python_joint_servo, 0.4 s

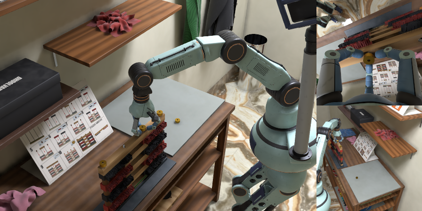R joints -28 36 61 -3 76 16, 537 286 284, 0 1 -100, 98 22 1, 32, tips 0 -24 133, 20 12 132, -21 12 133. Torso joints 285. Base. Camera 307 1406 1289, 12 -78 -61, -99 -14 -1
arm.servo_j([-0.493, 0.634, 1.064, -0.054, 1.323, 0.284])
arm.gripper.move(0.032)
arm.move_thumb(0.000, -0.024, 0.133)
arm.move_index(0.020, 0.012, 0.132)
arm.move_middle(-0.021, 0.012, 0.133)
torso.move(0.285)
base.move(0.000, 0.000, 0.000)

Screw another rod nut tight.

arm.servo_j([-0.494, 0.637, 1.057, -0.057, 1.331, -0.613])
arm.gripper.move(0.031)
